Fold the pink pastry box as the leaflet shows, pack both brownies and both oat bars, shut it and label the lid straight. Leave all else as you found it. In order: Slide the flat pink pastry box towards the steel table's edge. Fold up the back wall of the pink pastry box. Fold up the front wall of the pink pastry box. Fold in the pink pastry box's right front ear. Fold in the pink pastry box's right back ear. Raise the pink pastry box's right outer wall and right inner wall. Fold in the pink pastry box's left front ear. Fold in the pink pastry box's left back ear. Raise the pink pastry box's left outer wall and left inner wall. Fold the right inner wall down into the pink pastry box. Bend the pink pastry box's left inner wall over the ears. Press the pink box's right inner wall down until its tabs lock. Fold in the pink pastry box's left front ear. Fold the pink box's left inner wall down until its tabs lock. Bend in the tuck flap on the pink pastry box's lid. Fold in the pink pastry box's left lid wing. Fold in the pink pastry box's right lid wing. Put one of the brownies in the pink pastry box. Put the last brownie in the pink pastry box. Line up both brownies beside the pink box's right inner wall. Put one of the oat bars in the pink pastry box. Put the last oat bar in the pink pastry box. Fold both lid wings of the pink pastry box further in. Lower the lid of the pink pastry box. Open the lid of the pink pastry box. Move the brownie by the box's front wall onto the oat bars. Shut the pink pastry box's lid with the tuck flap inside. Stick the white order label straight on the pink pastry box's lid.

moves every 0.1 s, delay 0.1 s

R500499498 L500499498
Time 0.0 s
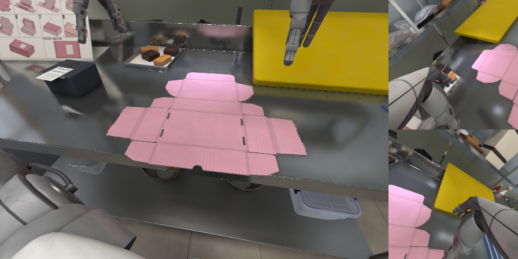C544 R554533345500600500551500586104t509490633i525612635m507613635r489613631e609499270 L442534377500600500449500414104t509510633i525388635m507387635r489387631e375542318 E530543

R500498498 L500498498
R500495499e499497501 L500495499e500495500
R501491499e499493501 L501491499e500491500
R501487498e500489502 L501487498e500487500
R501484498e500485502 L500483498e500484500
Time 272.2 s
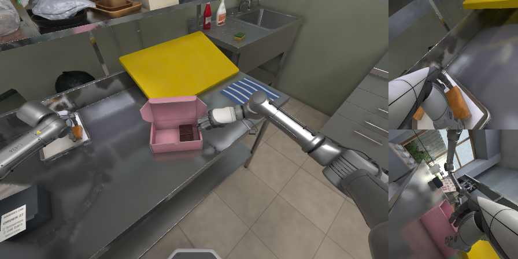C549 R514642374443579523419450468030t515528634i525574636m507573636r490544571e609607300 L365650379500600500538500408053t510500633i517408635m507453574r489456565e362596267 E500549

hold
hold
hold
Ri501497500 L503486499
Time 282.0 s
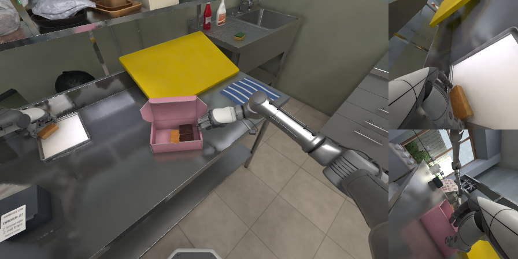C549 R514642374443579523419450468030t515528634i525574635m507573636r490544571e609607300 L330651382468594511468500405057t510500633i516399635m507453580r489456571e356575272 E500549

hold
L501500499
hold
Lt500496500i500503500
Ri501496499 L501500499t501493500i500506500
L501501499i500506500
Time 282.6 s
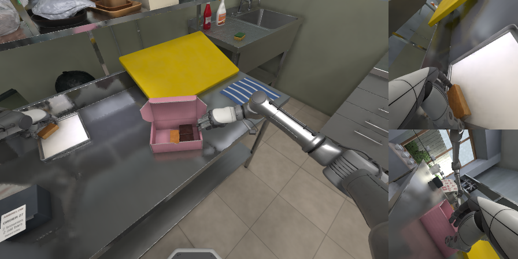C549 R514642374443579524419450468030t515528634i525574636m507573636r490544571e609607300 L330652382467594511468499405057t510500633i516400635m507453580r489456571e356576273 E500549

Lt500497500i500501500
Ri500497500 Lt500494501i500505501m500500499r500500499
Lt500493501i500506501m500500497r500500497
Lm500500496
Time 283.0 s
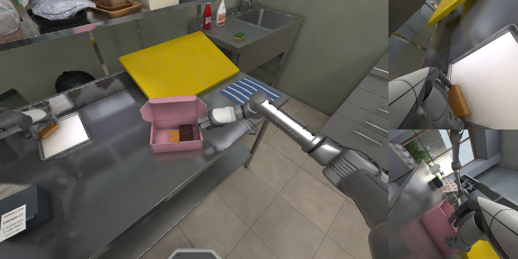C549 R514642374443578524419450469029t515528634i526573635m507573636r490544571e609607300 L330652382467594510468499405053t511498634i516404636m507453579r489456570e356576273 E500549

Lr500500497
Lm500500497r500499498
Lr500499498
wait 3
L506501500
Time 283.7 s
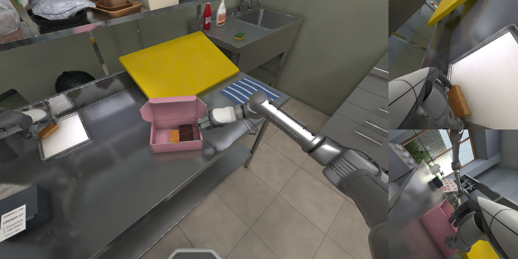C549 R514642374443578524419450469029t515528634i526573635m507573636r490544571e609607300 L330652382467594510468499405053t511498634i516405636m507453574r489455566e356576273 E500549

L510501500
L513501500
L512502499
L508505499
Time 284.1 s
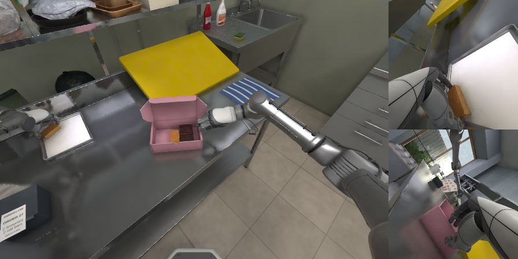C549 R514642374443578524419450468029t515528634i526573635m507573636r490544571e609607300 L334652382467594510467499405052t511497634i516405636m507453574r489455566e356577272 E500549

Ri499497500 L504508499
L502504499
L502499499
L501493499
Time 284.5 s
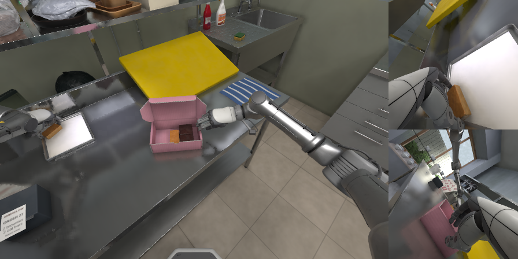C549 R514642374443578524419450468030t515528634i525574636m507573636r490544571e608607301 L334653382467594510467498405052t511498634i516405636m507453574r489455566e356577272 E500549

Ri501497499 L501489499
L501489499
hold
hold
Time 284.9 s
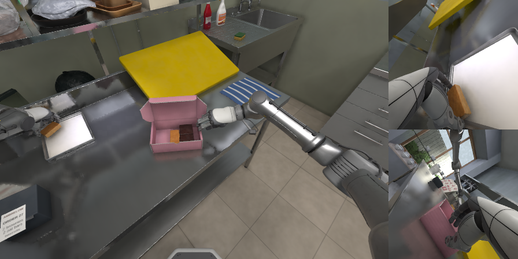C549 R514642374443579523419450468030t515528634i526574635m507573636r490544571e609607300 L334650382467594511468500405051t511496634i516405636m507453574r489455566e355575271 E500549

Lt500495500i501504500
Lt500495500
Lt499495500
L502498499t499495500
L503498499t500495500
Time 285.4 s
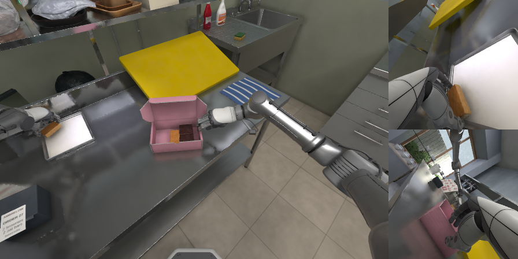C549 R514642374443579523419450468030t515528634i526574635m507573636r490544571e609607300 L334650382468594511468500405050t511495634i517404636m507453574r489455566e355575271 E500549

Lt500495500
Ri500497500 Lt500496500
Lt500496500
hold
L501498499
L506491498
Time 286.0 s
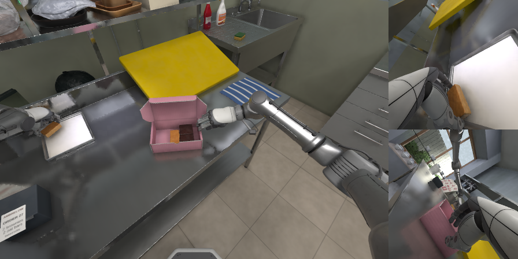C549 R514642374443579523419450468030t515528634i526574635m507573636r490544571e609607300 L335650382468594511468500405050t511495634i517404636m507453574r489455566e355575270 E500549

L513480497
L522475495501499500500
L529478493501498500500
L539485491502497500500
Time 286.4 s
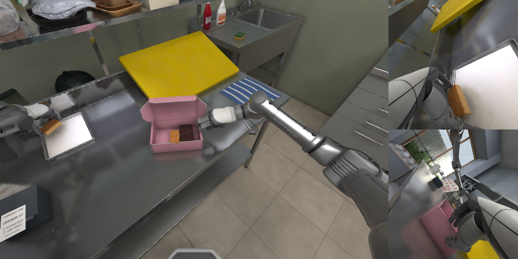C549 R514642374443579523419450468030t515528634i526574635m507573636r490544571e609607300 L339644381467594511468500405050t511495634i517404636m507453574r489455566e354572268 E500549

L548490488502496500500
L554493486503496499500
Ri501496500 L556494486503495499500e501513492
L557494486503495499500e504518497
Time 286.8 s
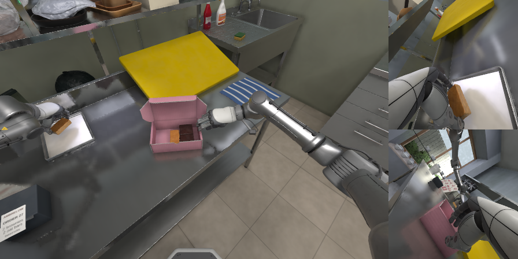C549 R514642374443579523419450468030t515528634i525574635m507573636r490544571e609607300 L357639377467593513473503404050t511495634i517404636m507453574r489455566e352574261 E500549

L556494487503495500500e506520501
L556494486503495500500
Ri500496499 L556494486502495500500
L556494486502495499500
